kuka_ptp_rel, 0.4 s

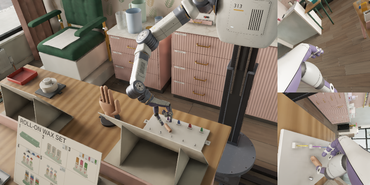R joints 39 46 -55 73 111 -77 -147, 505 -228 46, 35 45 -82, -79 61 0, 16, tips 15 25 125, 15 69 125, 6 43 74, -10 40 66, -21 39 59. L joints 119 63 -93 132 -103 96 -95, 450 250 430, 0 0 -100, -94 -34 0, 96, tips 15 12 123, 21 -106 124, 4 -106 125, -13 -107 122, -28 -104 102. Torso joints 852. Base. Camera 1269 137 913, -65 -43 -62, -50 86 -8

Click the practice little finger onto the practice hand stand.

R: PTP_REL {A1 0.42, A2 -3.98, A3 -0.47, A4 -5.84, A5 -1.17, A6 -0.93, A7 -4.51}
R: GRIP(16.1)
